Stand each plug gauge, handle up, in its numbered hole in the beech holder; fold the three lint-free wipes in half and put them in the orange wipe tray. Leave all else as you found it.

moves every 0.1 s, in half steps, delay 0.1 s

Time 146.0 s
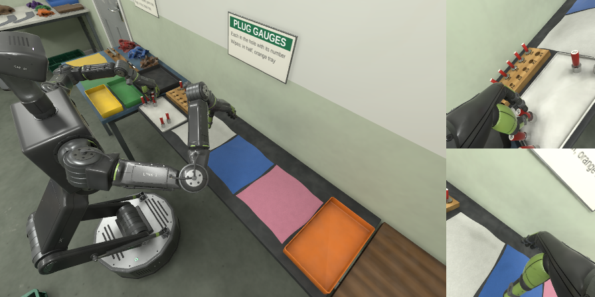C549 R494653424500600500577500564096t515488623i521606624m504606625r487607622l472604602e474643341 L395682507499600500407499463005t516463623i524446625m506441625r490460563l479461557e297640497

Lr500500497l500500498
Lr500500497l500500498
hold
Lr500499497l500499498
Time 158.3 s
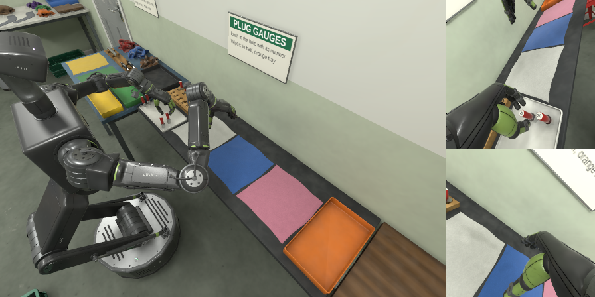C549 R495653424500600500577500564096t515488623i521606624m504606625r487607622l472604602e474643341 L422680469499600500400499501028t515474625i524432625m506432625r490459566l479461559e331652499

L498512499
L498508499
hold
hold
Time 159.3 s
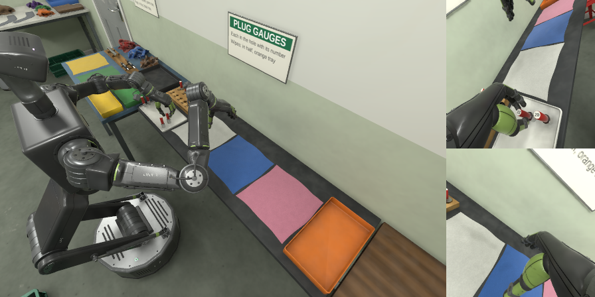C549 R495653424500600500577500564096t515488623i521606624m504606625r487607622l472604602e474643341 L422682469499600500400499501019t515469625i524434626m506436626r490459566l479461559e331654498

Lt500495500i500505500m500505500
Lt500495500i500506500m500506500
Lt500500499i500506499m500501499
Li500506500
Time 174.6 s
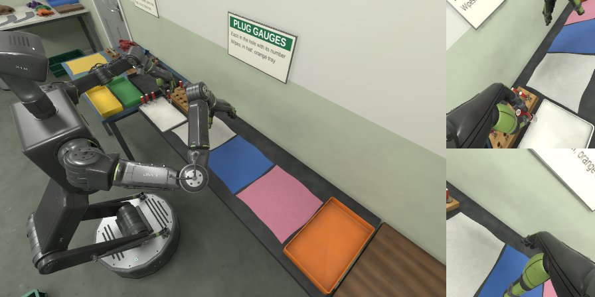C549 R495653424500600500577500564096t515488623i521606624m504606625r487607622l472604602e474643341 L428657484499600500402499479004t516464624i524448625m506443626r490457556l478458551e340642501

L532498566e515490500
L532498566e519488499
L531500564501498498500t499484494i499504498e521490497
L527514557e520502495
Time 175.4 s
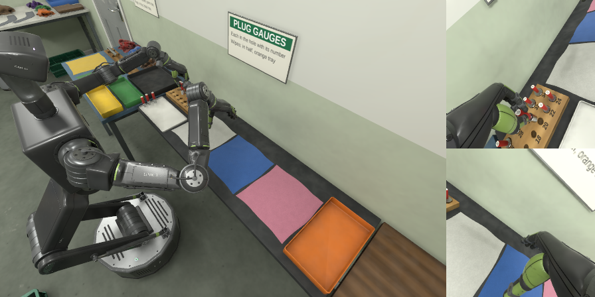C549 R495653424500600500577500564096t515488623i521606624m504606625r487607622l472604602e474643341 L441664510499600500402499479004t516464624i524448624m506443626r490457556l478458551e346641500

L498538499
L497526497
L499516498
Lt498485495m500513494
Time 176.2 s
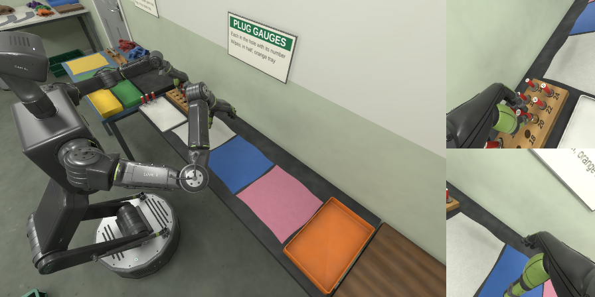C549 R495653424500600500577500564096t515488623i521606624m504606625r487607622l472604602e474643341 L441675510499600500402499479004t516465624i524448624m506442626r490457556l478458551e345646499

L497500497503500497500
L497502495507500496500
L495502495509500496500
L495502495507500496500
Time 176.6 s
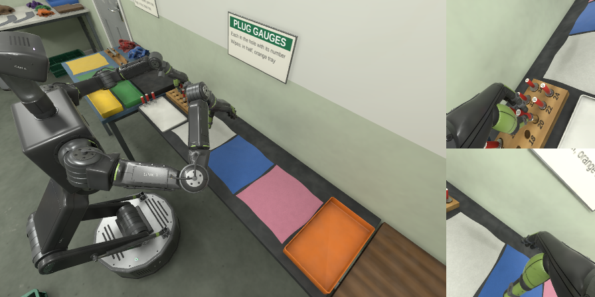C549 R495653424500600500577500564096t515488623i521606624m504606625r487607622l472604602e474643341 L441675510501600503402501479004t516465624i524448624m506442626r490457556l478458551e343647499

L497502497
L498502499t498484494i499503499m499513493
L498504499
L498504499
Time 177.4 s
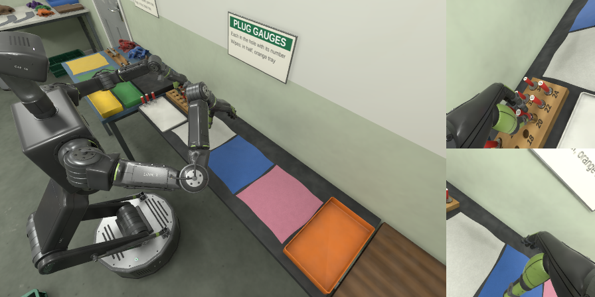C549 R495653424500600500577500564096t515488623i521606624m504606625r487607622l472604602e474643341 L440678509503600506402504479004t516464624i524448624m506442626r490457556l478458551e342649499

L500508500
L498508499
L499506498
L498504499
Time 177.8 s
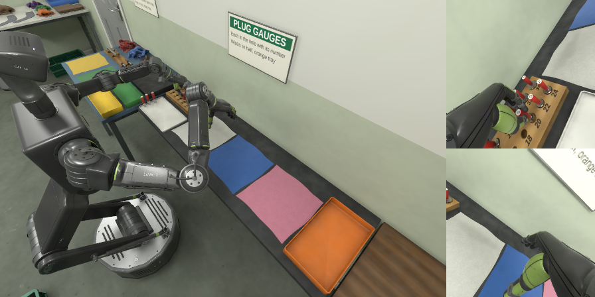C549 R495653424500600500577500564096t515488623i521606624m504606625r487607622l472604602e474643341 L441680509503600506402504479004t516464624i524448624m506442626r490457556l478458551e341650498

L498504499
L499504498
L499504498
L499502498
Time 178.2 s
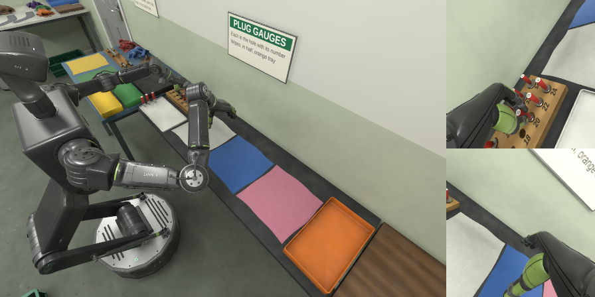C549 R495653424500600500577500564096t515488623i521606624m504606625r487607622l472604602e474643341 L441682509503600506402504479004t516464624i524448624m506442626r490457556l478458551e341651498

L498502499
hold
hold
L498498499
hold
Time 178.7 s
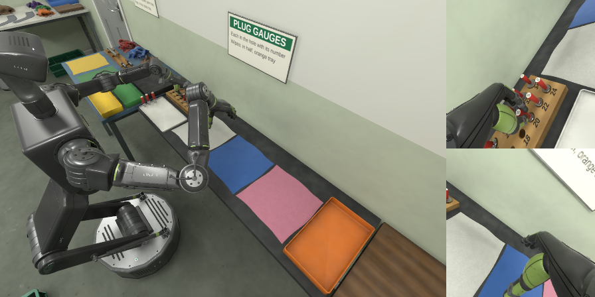C549 R495653424500600500577500564096t515488623i521606624m504606625r487607622l472604602e474643341 L441682509503600506402504479004t516464624i524448624m506442626r490457556l478458551e341651498

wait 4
Lt499492498i499501500m500507497
Lt500501500i500501500m500501500
Lt500502500i500498500m500498500
Lt500504500i500496500m500496500
Lt500510500i501486501m500489499r500501502l500501501
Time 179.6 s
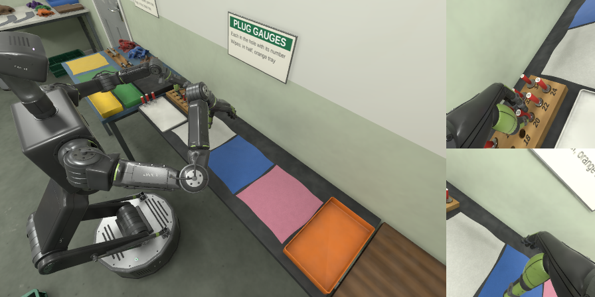C549 R495653424500600500577500564096t515488623i521606624m504606625r487607622l472604602e474643341 L441682509503600506402504479007t516466624i524447625m506441627r490457556l478458551e341651498

Lt499510500i501484500m500489499r500503503l500501504
Lt499505500i500489500m500494499r500501505l500501503
Li499496500r500501503l501501505
Lt500499500r500499505l500500503
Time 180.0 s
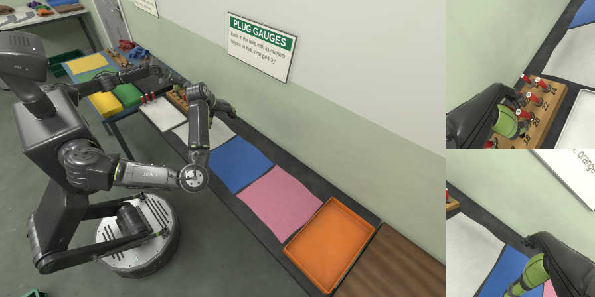C549 R495653424500600500577500564096t515488623i521606624m504606625r487607622l472604602e474643341 L440682510503600506402504479029t515475624i525432625m506430625r490459559l478460554e341651498

Lm500501500r500501505l500500503
Lr500501505l500500502
hold
hold
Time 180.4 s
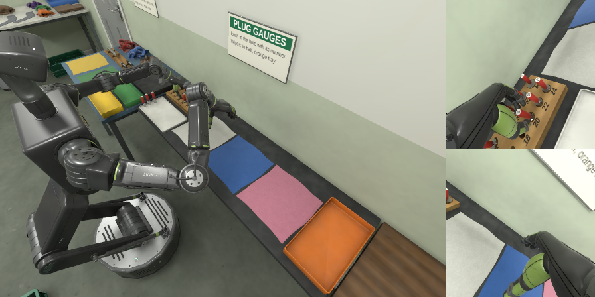C549 R495653424500600500577500564096t515488623i521606624m504606625r487607622l472604602e474643341 L440682509503600506402504479028t515475624i524432625m506432625r490460565l478460558e341651498

L499490498l501500501
L499482498
L499468498l501501501
L499456498502502501500
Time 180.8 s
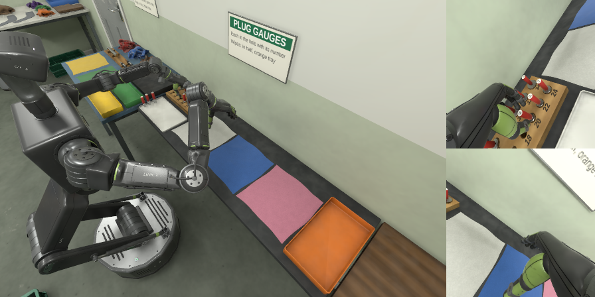C549 R495653424500600500577500564096t515488623i521606624m504606625r487607622l472604602e474643341 L440679509503600506402504479028t515475624i524432625m506432625r490460566l479460559e341650498

L496442499502506501500
L490438499499512502500
L470448503498520501500
L449464505498528501500
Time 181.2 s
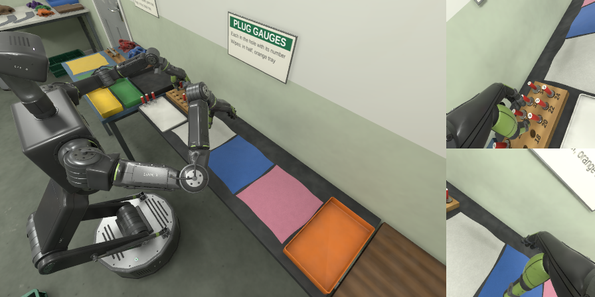C549 R495653424500600500577500564096t515488623i521606624m504606625r487607622l472604602e474643341 L439668509502600506401503486028t515475624i524432625m506432625r490460566l479461560e343645500

L433480510498530501500
L429492510497528503500
L428498508499528504500
L430498507499528504500
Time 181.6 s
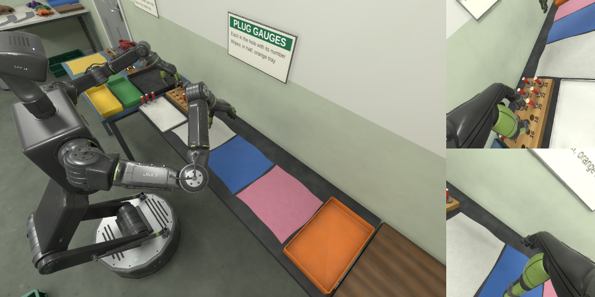C549 R494653424500600500577500564096t515488623i521606624m504606625r487607622l472604602e474643341 L425664512502600504400501508028t515475624i524432625m506432625r490460566l479461560e333643502

L430498509497528503500
L430496509498530501500
L430498509497528503500
L430498509499526504500
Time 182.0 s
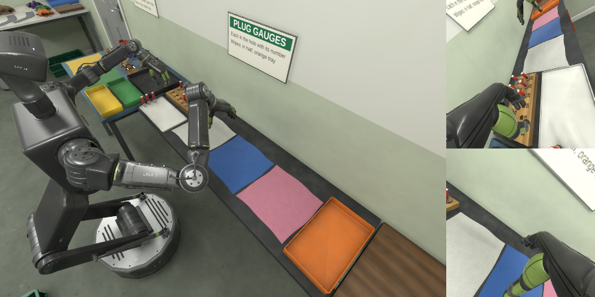C549 R494653424500600500577500564096t515488623i521606624m504606625r487607622l472604602e474643341 L409664514501600502404500530028t515475624i524432625m506432625r490460566l479461560e321642502

L434502508499522502500
L441510505499518502500
L456522503
L475530502
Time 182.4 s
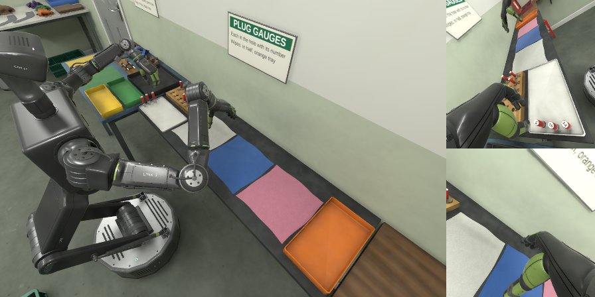C549 R494653424500600500577500564096t515488623i521606624m504606625r487607622l472604602e474643341 L395666516499600501410499544028t515475624i524432625m506432625r490460566l479461560e312641501

L489528501
L498518499
L499508498
hold
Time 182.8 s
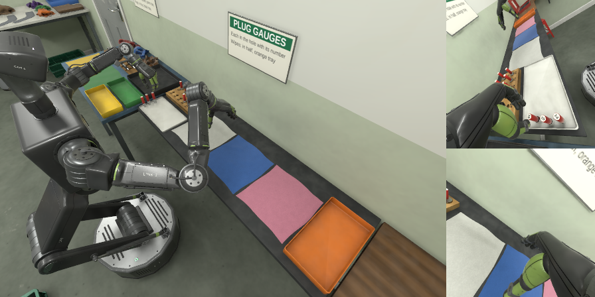C549 R494653424500600500577500564096t515488623i521606624m504606625r487607622l472604602e474643341 L393672516499600501410499544028t515475624i524432625m506432625r490460566l479461560e308643500

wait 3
L501496498
L501496496
L501498496
hold
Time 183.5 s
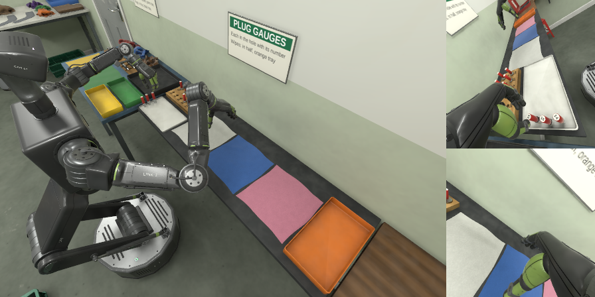C549 R494653424500600500577500564096t515488623i521606624m504606625r487607622l472604602e474643341 L393672516499600501410499544028t515475624i524432625m506432625r490460566l479461560e308643500

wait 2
L499500498
L499506498
L498512499e498500499
L496516499498500499500e496500499
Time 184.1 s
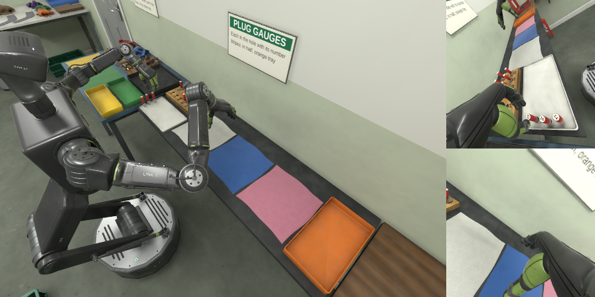C549 R494653424500600500577500564096t515488623i521606624m504606625r487607622l472604602e474643341 L393673516499600501410499544028t515475624i524432625m506432625r490460566l479461560e307643500

L496516499e496502499
L498518499
L498518499
L499518498
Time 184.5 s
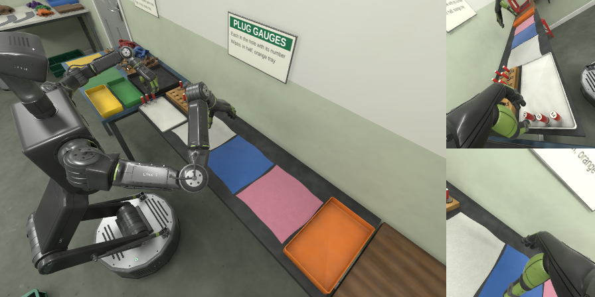C549 R494653424500600500577500564096t515488623i521606624m504606625r487607622l472604602e474643341 L392677516499600500410499544028t515475624i524432625m506432625r490460566l479461560e306643499

L499518498
L501518498
L501512498
L499508498
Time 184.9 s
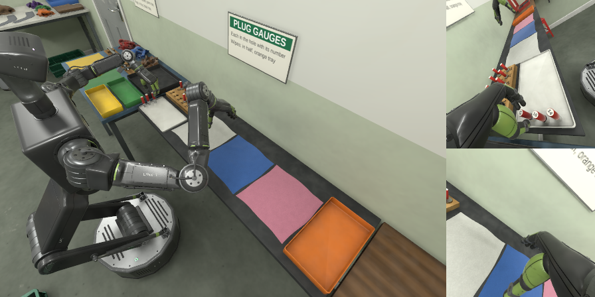C549 R494653424500600500577500564096t515488623i521606624m504606625r487607622l472604602e474643341 L392681516499600500410499544028t515475624i524432625m506432625r490460566l479461560e306645499

hold
hold
hold
Lt500495500i500505500m500505500
hold
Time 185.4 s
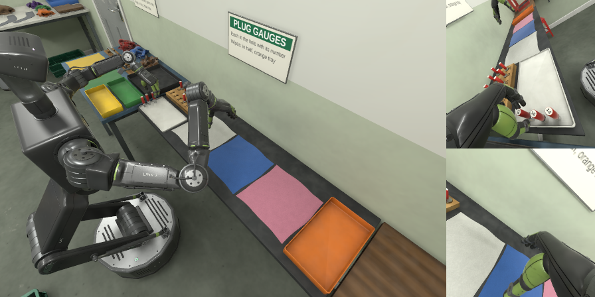C549 R494653424500600500577500564096t515488623i521606624m504606625r487607622l472604602e474643341 L392683516499600500410499544028t515475624i524432625m506432625r490460566l479461560e305645498

Lt500495500i500505500m500505500
Lt500496500i500505500m500505500
Lt500496500i500505500m500505500
Lt500496500i500505500m500505500
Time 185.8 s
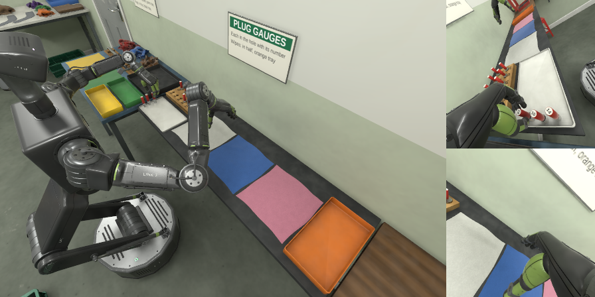C549 R494653424500600500577500564096t515488623i521606624m504606625r487607622l472604602e474643341 L392683516499600500410499544016t515469624i524438625m506438625r490460566l479461560e305645498

Lt500496500i500505500m500505500
Lt499500500i500505500m501500500
Lt500501500i500506500
Li500506499
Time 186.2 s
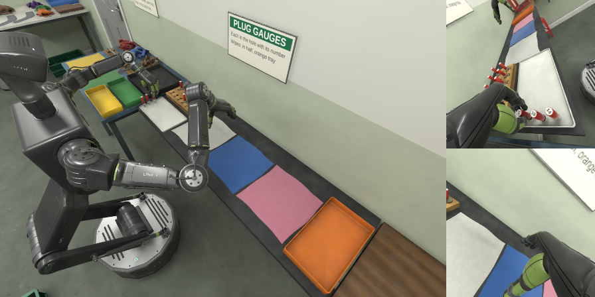C549 R494653424500600500577500564096t515488623i521606624m504606625r487607622l472604602e474643341 L392683516499600500410499544009t515467625i524444626m506441626r490460566l479461560e305645498

Lt501491498i499502499m499505498r500500499
Lt501486496i498503498m499508497r500500497l500500497
Ll501500497
Lt500488496i499504498m500508497r500500497
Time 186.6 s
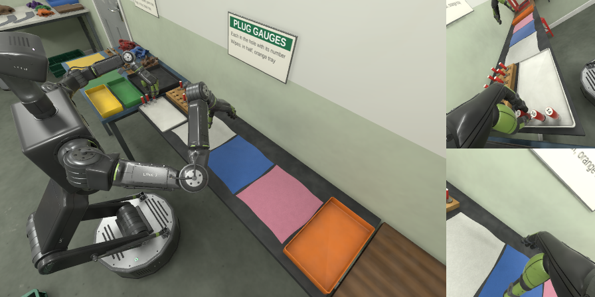C549 R494653424500600500577500564096t515488623i521606624m504606625r487607622l472604602e474643341 L392683516499600500410499544006t516465624i523447625m506441626r490460565l479461559e305645498

Lr500500497l501499497
Lt500489497r500500497
Lr500500497
L501494498r500500497l500500498
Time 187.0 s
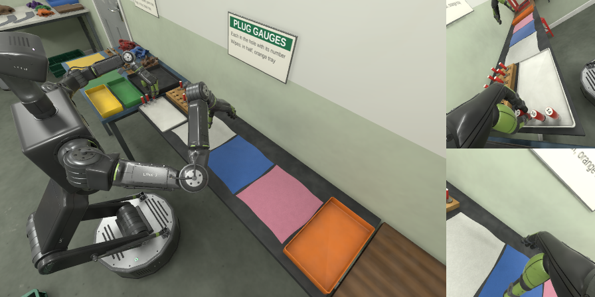C549 R494653424500600500577500564096t515488623i521606624m504606625r487607622l472604602e474643341 L392683516499600500410499544005t516464624i523448624m506441626r490460561l479460555e305645498

L501486498
L499472498t499489496m499509496r500499497l500500498
L499456498
L501442498
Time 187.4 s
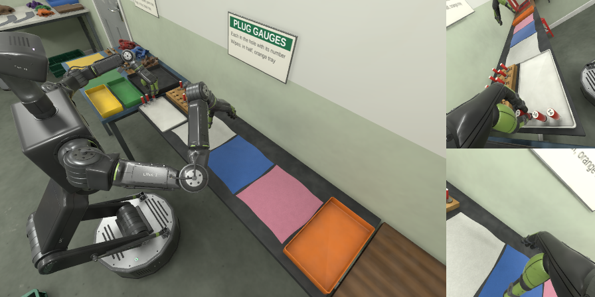C549 R494653424500600500577500564096t515488623i521606624m504606625r487607622l472604602e474643341 L392680516499600500410499544005t515464624i523448624m506441626r490460559l479460553e306644499

L501430496t500488496m500510496r499499499l500499499
L507426496500492500500t500486495i499503499m500511495
L519428497499480502500t500485494i499504498m500512494r499499499
L539444500499474502500r500499499l500499499
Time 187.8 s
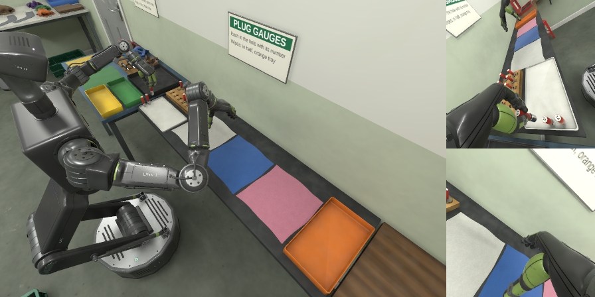C549 R494653424500600500577500564096t515488623i521606624m504606625r487607622l472604602e474643341 L393666516499600500409499542004t515464624i523449624m506441626r490459557l479459552e308641500

L562468502500472500500r500498499
L574486501500472500500t500484495i499503499
L580494502501470498500
L580498502501470498500e557498502
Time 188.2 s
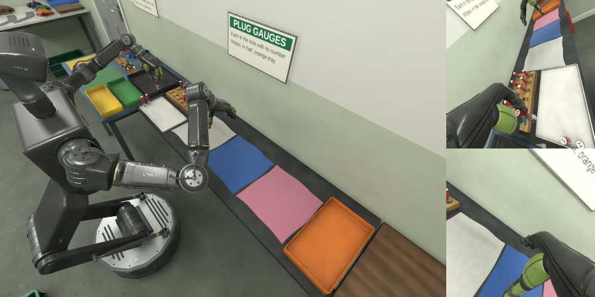C549 R494653424500600500577500564096t515488623i521606624m504606625r487607622l472604602e474643341 L406658517498600499402498522004t515464624i523449624m507441626r490457556l478458551e319640502

L578498502500472500500e560492501
L576500501500472500500e565496498
L574508501502470501500
L562524502502474499500
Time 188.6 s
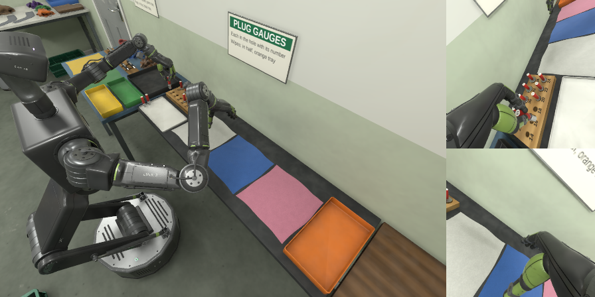C549 R494653424500600500577500564096t515488623i521606624m504606625r487607622l472604602e474643341 L423659518498600499400498500004t515464624i523449624m507441626r490457556l478458551e333639503

L541548500501480498500
L519560499500486500500
L504556499
L498542499
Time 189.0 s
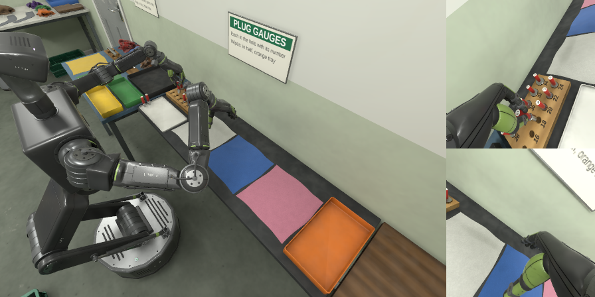C549 R495653424500600500577500564096t515488623i521606624m504606625r487607622l472604602e474643341 L434668518498600499401498484004t515464624i523449624m507441626r490457556l478458551e340642501

L496526499t499485494i500502499m499513493
L498512499
hold
L499500498
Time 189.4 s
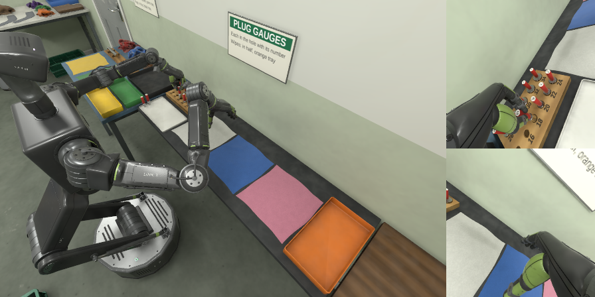C549 R494653424500600500577500564096t515488623i521606624m504606625r487607622l472604602e474643341 L433675518498600499401498483004t515464624i523449624m507441626r490457556l478458551e339646500

L499498498
hold
L498496499502500499500
L499498498507500498500
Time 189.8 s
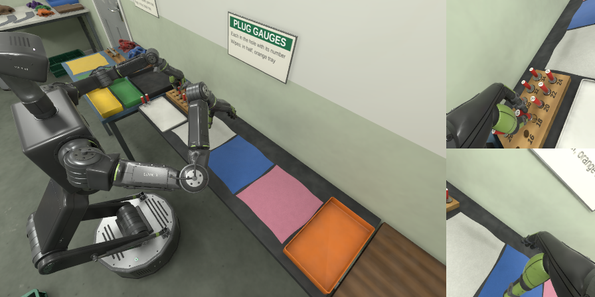C549 R495653424500600500577500564096t515488623i521606624m504606625r487607622l472604602e474643341 L433676518498600499401498483004t515464624i523449624m507441625r490457556l478458551e339646500

L497500495507500496500
L499502496507500496500i500501500m498514494
L499502498
L499502498
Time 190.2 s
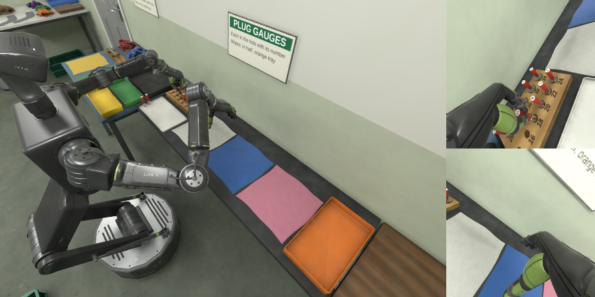C549 R494653424500600500577500564096t515488623i521606624m504606625r487607622l472604602e474643341 L433676518501600504401502483004t515464624i523449624m507441626r490457556l478458551e337647500

L499502498
L499502498
L499504498
L498504499
